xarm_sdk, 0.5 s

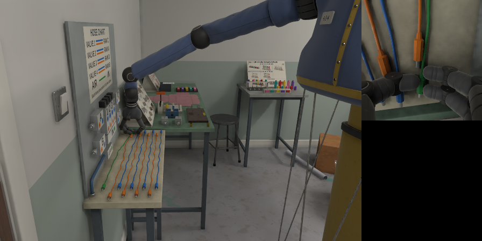R 783 -795 5, 0 -18 -98, 93 -37 7, 4, tips 0 -15 158, 15 11 160, -15 13 160. Base. Camera 870 772 606, -22 -92 -32, -97 23 1
arm.set_servo_cartesian([782.8, -795.1, 4.8, 175.9, 9.8, 67.4])
arm.set_gripper_position(22)
arm.move_thumb(0.0, -14.6, 158.1)
arm.move_index(15.2, 10.7, 159.8)
arm.move_middle(-15.2, 12.8, 160.3)
base.move(0.0, 0.0, 0.0)

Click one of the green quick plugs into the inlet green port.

arm.set_servo_cartesian([781.4, -794.8, 24.2, 175.9, 9.9, 67.5])
arm.set_gripper_position(0)
arm.move_thumb(0.0, -9.4, 155.6)
arm.move_index(15.2, 7.1, 158.3)
arm.move_middle(-15.2, 6.7, 157.9)
base.move(0.0, 0.1, 0.0)
